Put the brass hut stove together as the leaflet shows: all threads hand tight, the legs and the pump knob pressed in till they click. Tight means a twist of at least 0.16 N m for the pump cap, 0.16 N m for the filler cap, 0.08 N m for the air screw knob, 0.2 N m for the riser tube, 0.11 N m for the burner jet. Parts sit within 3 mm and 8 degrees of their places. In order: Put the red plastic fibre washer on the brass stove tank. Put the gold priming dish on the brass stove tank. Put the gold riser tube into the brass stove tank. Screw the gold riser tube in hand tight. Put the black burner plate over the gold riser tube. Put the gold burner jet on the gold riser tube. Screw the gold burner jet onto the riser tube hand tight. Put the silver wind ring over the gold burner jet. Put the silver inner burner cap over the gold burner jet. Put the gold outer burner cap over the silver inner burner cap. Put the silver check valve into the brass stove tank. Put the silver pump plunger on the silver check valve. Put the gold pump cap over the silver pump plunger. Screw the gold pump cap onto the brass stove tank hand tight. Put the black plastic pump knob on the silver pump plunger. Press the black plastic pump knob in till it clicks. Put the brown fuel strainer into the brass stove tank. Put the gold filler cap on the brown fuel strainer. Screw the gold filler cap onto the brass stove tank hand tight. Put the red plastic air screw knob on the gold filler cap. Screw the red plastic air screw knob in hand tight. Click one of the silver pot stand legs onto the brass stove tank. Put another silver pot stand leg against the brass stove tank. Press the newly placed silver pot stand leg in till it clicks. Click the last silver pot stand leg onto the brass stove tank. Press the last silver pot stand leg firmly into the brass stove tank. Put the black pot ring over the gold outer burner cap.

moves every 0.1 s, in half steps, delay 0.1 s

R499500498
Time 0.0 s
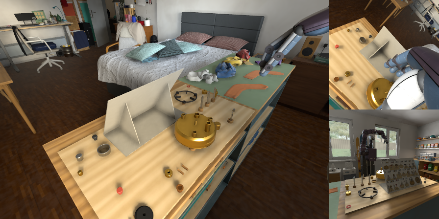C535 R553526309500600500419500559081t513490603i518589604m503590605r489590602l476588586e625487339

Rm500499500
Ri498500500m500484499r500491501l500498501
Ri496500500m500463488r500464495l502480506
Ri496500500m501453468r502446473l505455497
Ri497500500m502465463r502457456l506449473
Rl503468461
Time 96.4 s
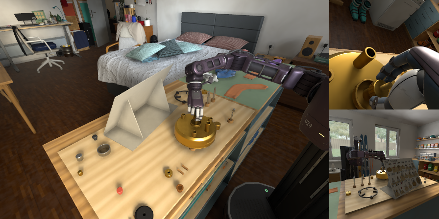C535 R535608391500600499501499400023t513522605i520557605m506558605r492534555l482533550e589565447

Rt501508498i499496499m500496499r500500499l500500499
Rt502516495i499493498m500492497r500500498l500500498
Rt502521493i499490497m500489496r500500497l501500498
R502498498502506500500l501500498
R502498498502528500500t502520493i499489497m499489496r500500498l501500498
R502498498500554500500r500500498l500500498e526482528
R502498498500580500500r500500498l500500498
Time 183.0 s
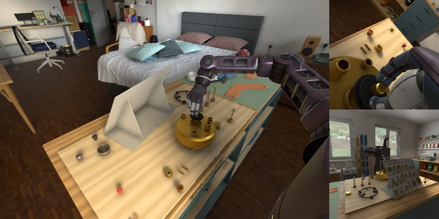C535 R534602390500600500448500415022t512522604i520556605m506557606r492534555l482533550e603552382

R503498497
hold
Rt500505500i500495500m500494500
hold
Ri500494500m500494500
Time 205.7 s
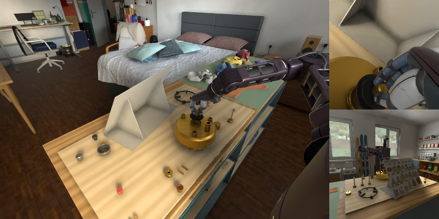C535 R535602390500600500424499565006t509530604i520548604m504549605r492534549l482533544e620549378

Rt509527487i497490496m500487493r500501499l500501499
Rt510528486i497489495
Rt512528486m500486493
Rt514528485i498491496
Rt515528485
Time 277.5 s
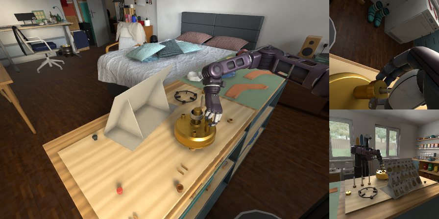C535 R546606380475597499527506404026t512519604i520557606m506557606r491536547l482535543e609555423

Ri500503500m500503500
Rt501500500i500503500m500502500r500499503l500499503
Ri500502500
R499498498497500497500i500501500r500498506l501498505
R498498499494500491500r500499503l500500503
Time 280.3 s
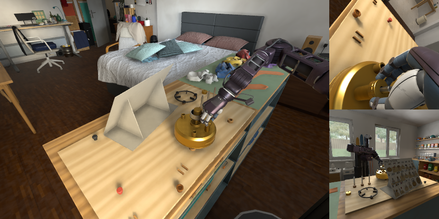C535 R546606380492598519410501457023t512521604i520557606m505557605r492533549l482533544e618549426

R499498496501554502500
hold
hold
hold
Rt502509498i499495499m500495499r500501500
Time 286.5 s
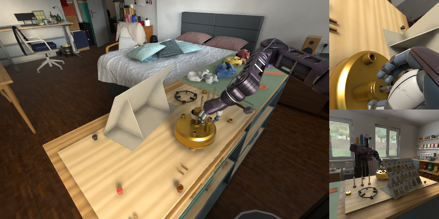C535 R545606380498598521400500493033t512516604i520562606m505562605r492534551l482533545e611548424

R504500499500438500500r500500502
R504500499499424498500r500500502l500500502e541496514
R502500499499418498500
R500498500500418500500
R500498500499420502500
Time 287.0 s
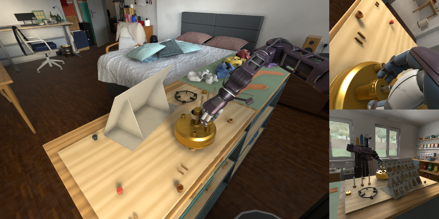C535 R546607380489598517420501441033t512516604i520562606m505562605r492534555l482533549e620548427

R501498502499418502500
R501498502500410500500
R502500499500404500500
R501500498500404500500
R499500498500414500500
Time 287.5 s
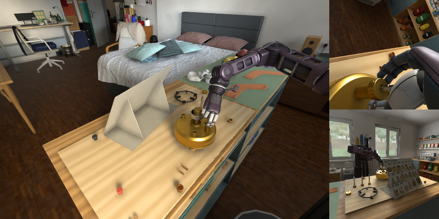C535 R546606380480598503486500401033t512516604i520562606m505562605r492534555l482532550e616553426

R501498498500444500500
R501498498500476500500
hold
hold
Rt500504500i500495500m500497500
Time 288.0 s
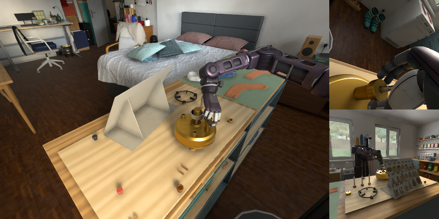C535 R546606380480598494528499404033t512516604i520562606m505562605r492534555l482532550e607555423

Rt500505500i500494500m500495500
R501500498i500494499
Rt500501500i500496499m500495500
Rt501504499m500499499
Rt501511498i499495499m500497499r500500498l500501499
R501500498500502500500t502516496i499492498m500495498l501500498
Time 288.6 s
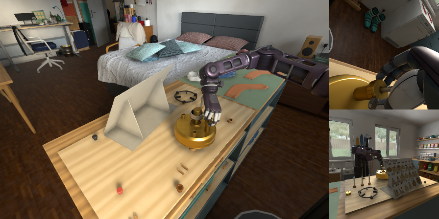C535 R546606380480598494528500404026t512519605i520557605m505557605r492534555l482532550e607555423

R501500498500520500500r500500497l501500498
R501500496502542499500t501515496i499491498m500493498l501500498
R501500496502572499500t501513497i498492498m499494498r500500498l500500498e551486520
R501500496500594500500t501509498i498494499m499495499r500500498l500500498
R499500496501596502500t502511498i498493499r500500498l500500498
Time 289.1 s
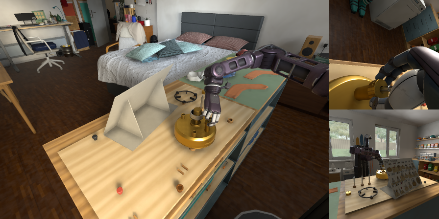C535 R546606380480598501497501400023t512521604i521556605m505557605r492534552l483533547e613554425

R499500496501588502500t502513497i499492498m500494498r500500498
R499500496500582500500t502514496i499491497m500493497r500500498l500501498
R499500496498582501500r500501498
R497500497500584500500m500493498
R497500497500586500500l500501499
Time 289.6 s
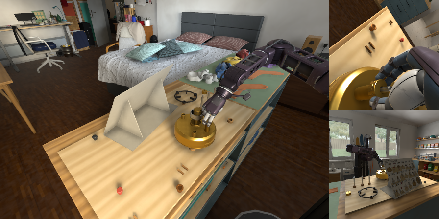C535 R546606380487598516426501433022t512522604i520556605m505557605r492534549l482534544e621549427

R498500499501584502500
R498500499501576502500i498491498r499501499
R498498499501546502500
R499498498500516500500
R500500500t502512497i499493498m500495498r500501499
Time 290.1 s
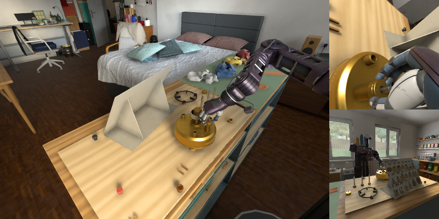C535 R545606379498598521400500492022t512521604i520556605m505557605r491535548l482535543e612549424

Rt501513497i499492498m500494498
Rt501510498i499494499m500496499
Rt500503500i499498500m500499500
Rt500499500i500501500m500501500r500499500
Rt500497500i500503500m500504500
Rt500496500i500504500m500504500
hold
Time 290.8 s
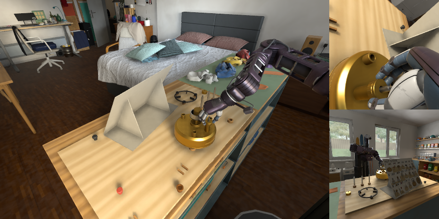C535 R545606380499598521400500494028t513519604i521559606m505559605r492535547l482535543e611549424

Rt500499500i500503500r500500501
Rr500498502l500498502
R501498496500494500500r500499505l500499505
R501498498500474500500l500499503
R504500499500452500500r500500503l500500502e537500515
R504500501500432500500r500500502l500500501
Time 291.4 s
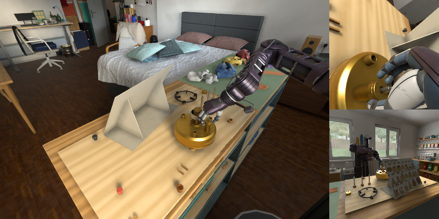C535 R545606380497598521401500485032t513517604i521563606m505562605r492534551l482533547e613549424

R504500499500420500500i499499500e538488511
R504500499500416500500r500500502l500500501
R500498500500418500500l501500501
R500498500500420500500r500500502l501500501e501524504
R501498502500416500500l500500501
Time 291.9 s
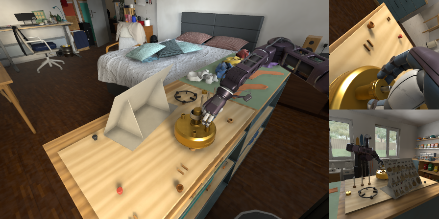C535 R546607380485598514433501425032t513517604i520562606m505562605r492533554l482533548e620548427

R502500501500408500500l500500501
R500500500498402501500l500500501
R499500498498408501500
R499498498500424500500
R501498498500456500500
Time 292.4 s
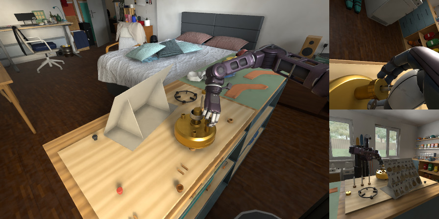C535 R546606380479598498508500400032t513517604i520562606m505562605r492534555l482533549e612555425

hold
hold
R501500498502500499500
Rt500505500i500493500m500495500
hold
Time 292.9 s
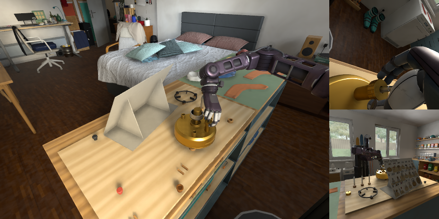C535 R546606380480598494528500404032t513517604i520562606m505562605r492534555l482533549e608556423

Rt500505500m500495500
Rt500502500i500497499m500499500
Rt500508498i500494498m500497499r500500499
Rt501513497i499492498m500495498r500500497l500500498
R501498498500508500500t501515495i499491497m500493497l501500498e509492504
R501498498500528500500t501516496i499490498m500492498e521488509
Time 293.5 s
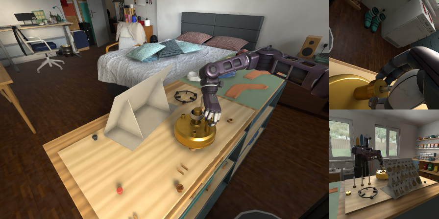C535 R546607380480598494527500404024t513521604i520557606m505557605r492534554l482533548e607556423

R503500495500554500500m500493498r500500498l501501498
R503500495502582499500t502512497i498492498m500495498r500500498l500500498
R501500496502598499500r500500498l500500498
R501498496501594502500t504514497i498491498m500494498r500500498l500500498
R501498496499584502500t504515496i498490497m500493498r500500498e531474506
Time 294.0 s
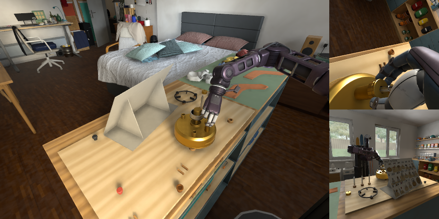C535 R546607380481598507472501404023t511521604i520556606m505557605r492533551l482533546e617553426

R501500496498580501500r500501498l500501498
R501500496500582500500e500494500
R499500496502586499500r500501499
R499500496501586502500
R499500496501584502500
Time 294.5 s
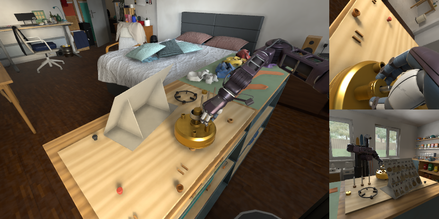C535 R546607380492598519409501458023t512521604i520557606m505557605r492534548l482534543e619549427

R499498496501564502500t504515496r500501499l500501499
R499498498502532501500
hold
Rt503513497i499491498m500495499r499501499
Rt502511497i499492498m500496499
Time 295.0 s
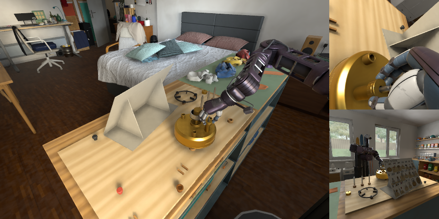C535 R545606380498598521400500493023t514521604i520557606m505557605r492536547l482535543e612549424

Rt501506499i499496499m500498499
Rt499500500i499500500m500499500r501499501
R501500498t500498500i500502500m500502500
Rt500496500i500504500m500504500
R501500498t500496500i500504500m500504500
hold
Rt500499500r500500502l500499503
Rr499499505l500499502
R501498498500488500500l501498505
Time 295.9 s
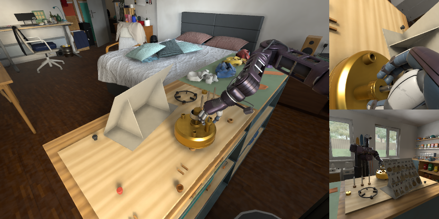C535 R545607380498598521400500493033t513516605i520562606m505562605r492535548l482535543e611549424

R501498498500464500500i500500499l500499502
R504500499499442498500r500500502l501498503e539498512
R504500501499426498500r500500502l500499502
R504498499500418500500e536488509
R502498499500416500500r500500502l500500501
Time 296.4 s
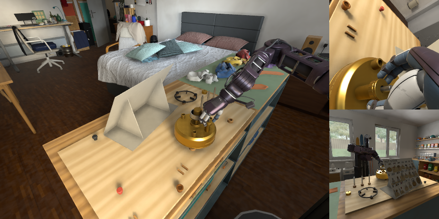C535 R546607380493598520407501464033t513516605i520562605m505562605r492534553l482533548e618549426

R500498500500420500500l500500501
R501500502498420501500
R501500502498414501500l500500501e483518498
R501500502500408500500
R499498498500406500500
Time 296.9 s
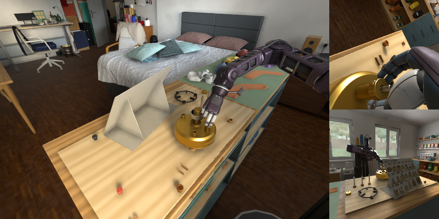C535 R546607380481598508464500407033t513516605i520562605m505562605r492534555l482532550e619550426

R501500498500412500500
R501498498500434500500e456504481
R501498498500468500500
hold
hold
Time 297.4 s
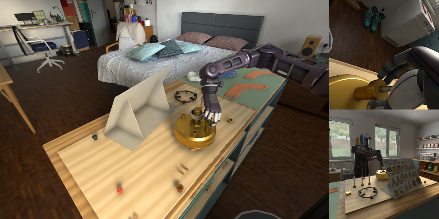C535 R546606380480598494528500404033t513516605i520562605m505562605r492534556l482532550e607553422

R501500498
Rt500506500i500496500m500495500
hold
Ri500496500m500495500
Rt499500500i500496501m500499500
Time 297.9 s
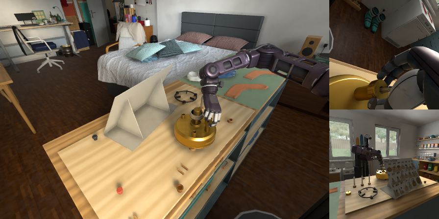C535 R546607380480598494528500404027t513519605i520559605m505559605r492534556l482532550e607553422

Rt500504499i500499500m500498499
Rt501510498i500498499m500495498r500500498l501501499
Rt501516496i499495498m500493497l501500498
Rt501517495m500493497r500500497l501500498
R501498498500512500500t501516496i499494499m499492498l501500498
R501498498500534500500r500500498l501500498
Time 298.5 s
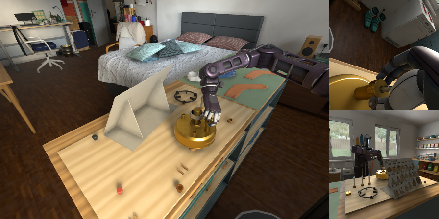C535 R546607380480598494526500404024t513521604i520558605m506558605r492534553l483533548e607553422

R503498495501564502500t502515496i499493498r500500498l500500498
R503500495502590501500m500492497r500500498l500500498e560482521
R501500496500598500500
R500498494498590501500r500500498l500500498
R501500496498582501500
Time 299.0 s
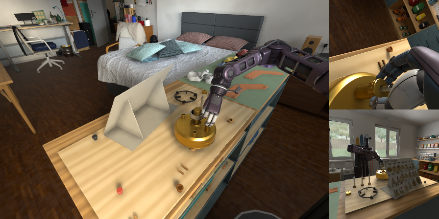C535 R546607380482598509460501408023t512522604i520558605m505557605r492533550l482533545e618550426

R500500494500578500500e511498503
R500500494500580500500r500501498l500501499e499520502
R499500496501584502500
R497498497501584502500
R497498497502582501500
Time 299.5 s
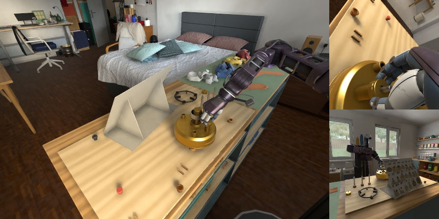C535 R546607380492598519409500459023t511522604i520557605m505557605r492534548l482534543e619550427

R498498499502560501500t504515496r500501499l500501500
R499498498501530502500
hold
R499500498502502499500
hold
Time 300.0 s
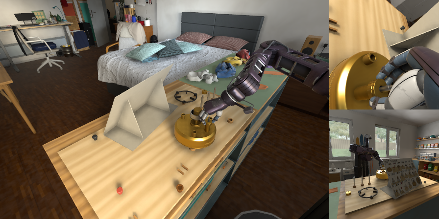C535 R546607380498598520400499493023t512522604i520558605m505557605r492535547l482535543e612550424

Rt503514497r499501500
Rt502507499i500497500m500496499
Rt500499500i500501500m500501500r500499500
Rt500498500i500503500m500503500r501499500
Rt500497500i500504500m500504500
hold
Ri499500500
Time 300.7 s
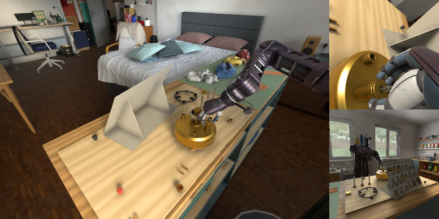C535 R545607380498598521400500493029t512519605i520560605m505560605r492535547l482535543e611550424

Rt500498500i500499500m500501500r500499501l500499502
Rt500499500i500500501r499499505l501498503
R501498498500484500500i500501500l500499504
R503498497500462500500i500501500
R504500499499440498500r500500502l500500503
R504500501499422498500r500500502l501499502e543492513
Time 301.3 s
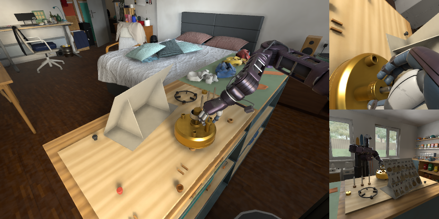C535 R545607379496598521402500481032t512517605i520561605m505562605r491534552l482533547e614551425

R504500501500414500500l501499502
R502498499501416502500r500500502l500500501
R500498500500418500500e504498501
R501500502500420500500
R500498500500412500500r500500501
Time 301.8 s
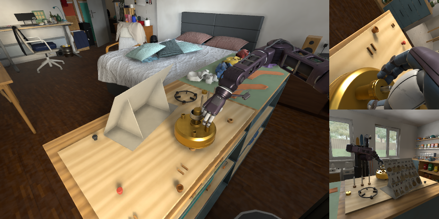C535 R546607380484598513441501420032t512517605i520562605m505562605r492534555l482533550e620549427

R500500500500404500500
R500500500498404501500e445512481
R500500500498414501500
R501498498500444500500
R501500496502478499500
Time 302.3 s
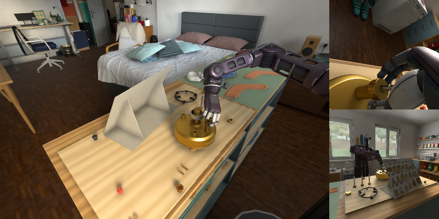C535 R546607380479598498511500401032t512517605i520562605m505562605r492534556l482533550e610553424

hold
R504498499500500500500
hold
R501500498t500504500i500497500m500496500
Rt500506500i500495500m500495500
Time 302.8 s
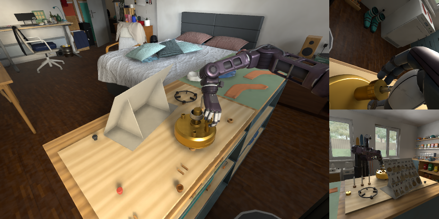C535 R546607380480598494527500404032t512517605i520562605m505562605r492534556l482533550e608554423

Ri500495500m500495500
Rt500502500i500499500m500499500
Rt501507498i500498499m500497498r500500499
Rt501513497i499495499m500495498r500500497l501500498
Rt501516495i499494498m500493497
R501498498500518500500t501514496
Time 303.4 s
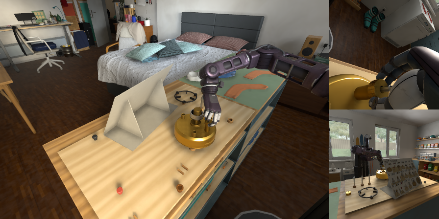C535 R546607380480598494527500404024t513521604i520558605m505558605r492534554l482533549e607554423

R501498496502544499500t501515496i499493498m500492498r500500498l501500498
R503498495502572499500r500500498
R501498496501594502500r500500498l500500498e557482520
R500498494499596502500r500500498l500500498
R500498494499586502500
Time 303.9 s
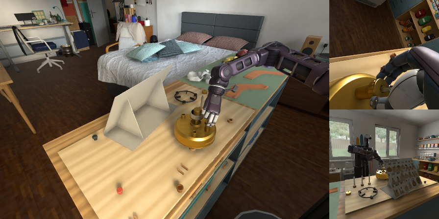C535 R546607380480598507470501405023t512522604i520558605m505558605r492533551l483533546e616552426

R499500496500578500500t502514496m500492497r500500498l500501498
R499500496499580498500e507500502
R499500496500580500500
R497498497499584502500r500501499l500501499
R497498497501584502500
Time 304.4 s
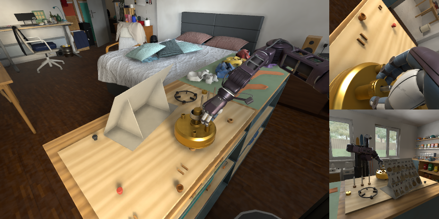C535 R546607380490598518414501449023t512522604i520557605m505558605r492533549l482534544e620549427

R497498497500578500500
R498498499500552500500
R499498498501522502500t502514496r500501499
hold
hold
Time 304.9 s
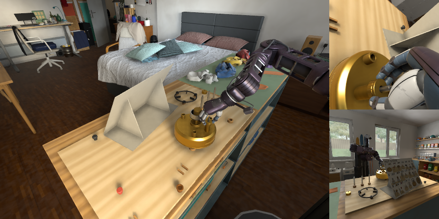C535 R546607380498598521400500493023t513522604i520557605m505557605r492535548l482535543e612549424

Rt501512497i499494499m500494498
Rt500505499i500498499m500498499
Rt500499500i500501500m500501500
Rt500497500i500503500m500503500
Rt500496500i500504500m500504500
R501500498m500503500
Ri500501500r500500501l500500501
Rr500500503l500499503
R501500498500498500500r500499503
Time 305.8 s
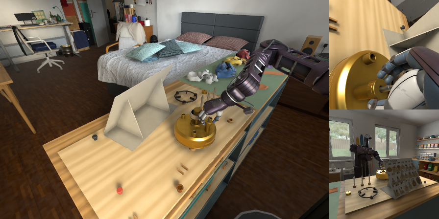C535 R546607380498598521400500493032t513517604i520562605m506562605r492535547l482535543e611549424

R501500498500480500500r500499506l500499504
R501500498499456498500l500499503
R504498499499434498500i500501500l501499503e543498515
R504498501500422500500r500500502l501500502e540486510
R504498501500418500500
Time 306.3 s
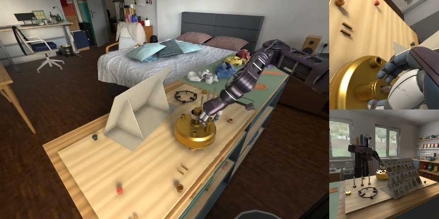C535 R546607380494598520407501464032t513517604i520562605m505562605r492534554l482533548e617550426

R502498499500418500500l500500501
R500498500498420501500
R498500501498416501500e487514499
R501500502500410500500
R502500499500408500500
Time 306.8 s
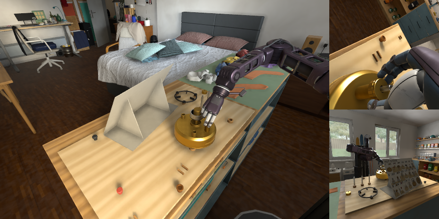C535 R546607380482598509456501410033t513517604i520562605m505562605r492534555l482533550e619550427

R501500498500410500500
R499498498498416501500e444510478
R499498498500448500500
R501498498500480500500
hold
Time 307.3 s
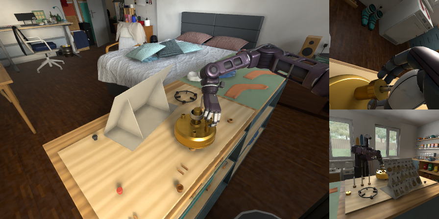C535 R546607380480598494526499403033t513517604i520562605m505562605r492534555l482533550e608553423

hold
R501500498
hold
Rt500505500i500496500m500495500
hold
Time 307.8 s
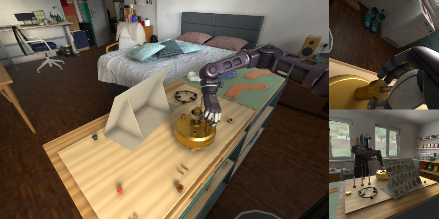C535 R546607380480598494527499404032t513517604i520562605m505562605r492534555l482533550e607553422

Rt500505500i500496500m500495500
Rt500499500i500496500m500498500
Rt500501499i500501500
Rt500507499i499499500m500496499
Rt501514497i499496499m500494498r500500498l500500498
Rt501516496i499494499m499492497
R501500498501510502500r500500497l501500498
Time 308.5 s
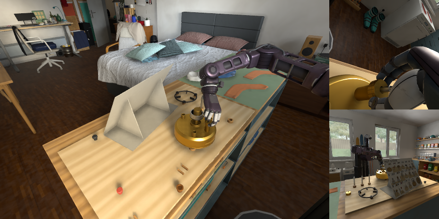C535 R546607380480598494527499404024t513521604i520557605m506558606r492534554l482533549e607553423

R501500496502532501500t501515496i499494499m500491497l501501498
R499500496502560499500r500500498
R499500496500586500500r499500498l500500498e553484519
R499500496500598500500r499500498l500500498
R499500496499590502500
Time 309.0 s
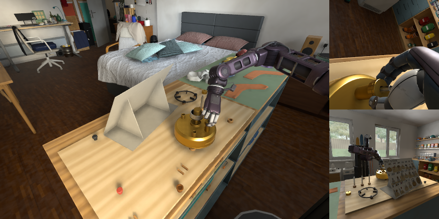C535 R546607380480598506477501403023t513522604i520557605m506558605r492534551l483533546e615552426

R499500496499578502500i500493498m499491497r500500498l500500498
R498500494500574500500e511496503
R498502494499578498500e499518502
R497500497500582500500r500501499l500501499
R498500499501584502500
